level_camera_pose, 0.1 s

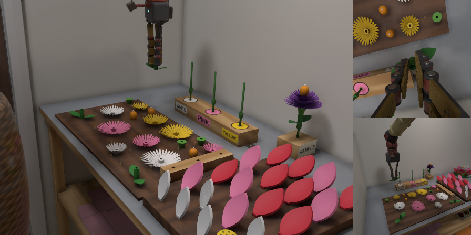R -57 312 1278, 0 100 0, -35 0 94, 10. Camera 489, 1 37 93, 100 -3 0
R486578570500600500465500594010

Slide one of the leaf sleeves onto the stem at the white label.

R492575569500600499481501598008
